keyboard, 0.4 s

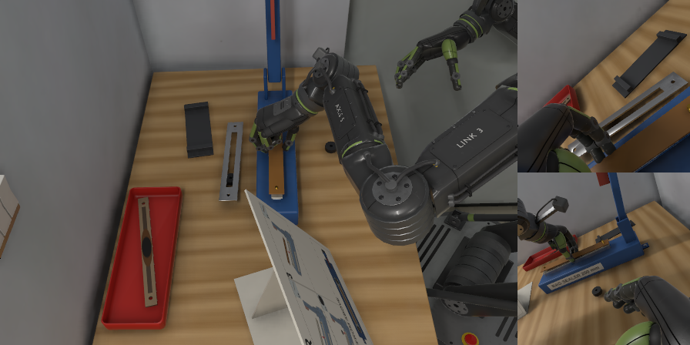R 331 707 809, -24 47 -85, -94 10 32, 96, tips 15 -12 123, 21 106 124, 4 106 125, -13 107 122, -28 104 102. L -4 759 689, -5 100 -4, 100 5 -4, 26, tips 15 -24 125, 24 -65 125, 7 -64 125, -10 -43 56, -22 -42 51. Base. Camera 839, -4 78 63, 100 5 0

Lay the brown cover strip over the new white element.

L> a1 f4 i1 x15
